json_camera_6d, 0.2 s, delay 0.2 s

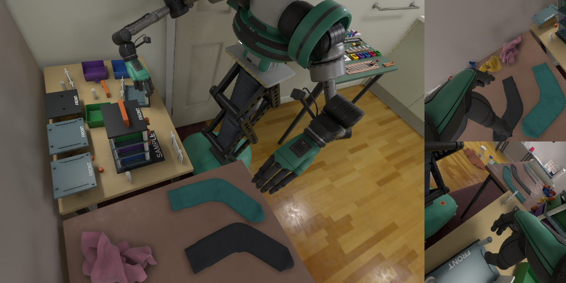R -302 -231 981, -16 60 79, 68 65 -35, 44, tips 14 17 124, 24 76 125, 6 76 125, -10 41 63, -22 40 57. L 161 78 593, -18 58 80, 78 -41 47, 96, tips 15 12 123, 21 -106 124, 4 -106 126, -13 -107 122, -28 -104 102. Base. Camera 1599, 18 -57 -80
{"right": {"position": [-0.302, -0.231, 0.981], "rotation": [0.718, -0.479, 0.505, 0.679, 0.645, -0.352], "gripper": 0.044, "thumb": [0.014, 0.017, 0.124], "index": [0.024, 0.076, 0.125], "middle": [0.006, 0.076, 0.125], "ring": [-0.010, 0.041, 0.063], "little": [-0.022, 0.040, 0.057]}, "left": {"position": [0.161, 0.078, 0.593], "rotation": [-0.596, -0.709, 0.377, 0.783, -0.407, 0.471], "gripper": 0.096, "thumb": [0.015, 0.012, 0.123], "index": [0.021, -0.106, 0.124], "middle": [0.004, -0.106, 0.126], "ring": [-0.013, -0.107, 0.122], "little": [-0.028, -0.104, 0.102]}, "base": [0.000, 0.000, 0.000]}

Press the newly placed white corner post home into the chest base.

{"right": {"position": [-0.320, -0.244, 0.980], "rotation": [0.717, -0.478, 0.507, 0.674, 0.663, -0.327], "gripper": 0.043, "thumb": [0.015, 0.017, 0.124], "index": [0.024, 0.076, 0.125], "middle": [0.006, 0.076, 0.125], "ring": [-0.010, 0.041, 0.064], "little": [-0.022, 0.040, 0.058]}, "left": {"position": [0.160, 0.079, 0.593], "rotation": [-0.596, -0.709, 0.377, 0.783, -0.408, 0.470], "gripper": 0.096, "thumb": [0.015, 0.012, 0.123], "index": [0.021, -0.106, 0.124], "middle": [0.004, -0.106, 0.126], "ring": [-0.013, -0.107, 0.122], "little": [-0.028, -0.104, 0.102]}, "base": [0.000, 0.000, 0.000]}
